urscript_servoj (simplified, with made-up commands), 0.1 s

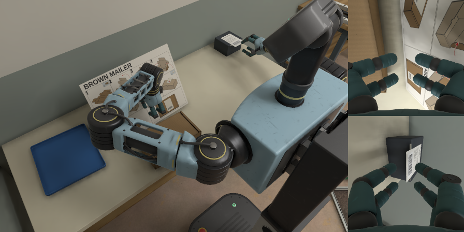R joints 4 48 8 73 82 -29 -40, 595 -550 894, 91 1 -42, 42 1 91, 29, tips 19 -23 131, 19 22 131, -19 22 131, -19 -22 131. L joints 92 38 -103 99 82 -73 -119, 507 133 914, 16 -1 -99, 99 -3 16, 23, tips 19 20 109, 19 -19 109, -19 -19 109, -19 19 109. Torso joints 703. Base. Camera -140 493 1720, 53 -39 -75, -61 -79 -2
right: servoj([0.0776, 0.8367, 0.1350, 1.2758, 1.4313, -0.5099, -0.6986])
right: rq_move(189)
right: set_thumb([0.019, -0.023, 0.131])
right: set_index([0.019, 0.022, 0.131])
right: set_middle([-0.019, 0.022, 0.131])
right: set_ring([-0.019, -0.022, 0.131])
left: servoj([1.6113, 0.6564, -1.8002, 1.7287, 1.4296, -1.2825, -2.0698])
left: rq_move(203)
left: set_thumb([0.019, 0.020, 0.109])
left: set_index([0.019, -0.019, 0.109])
left: set_middle([-0.019, -0.019, 0.109])
left: set_ring([-0.019, 0.019, 0.109])
set_torso([0.703])
set_base([0.000, 0.000, 0.0000])

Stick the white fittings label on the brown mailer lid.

right: servoj([0.0851, 0.8346, 0.1319, 1.2675, 1.4331, -0.5114, -0.7032])
left: servoj([1.6098, 0.6510, -1.7999, 1.7218, 1.4306, -1.2825, -2.0717])
left: rq_move(202)
left: set_thumb([0.019, 0.019, 0.109])
left: set_index([0.019, -0.020, 0.109])
left: set_middle([-0.019, -0.020, 0.110])
left: set_ring([-0.019, 0.019, 0.110])
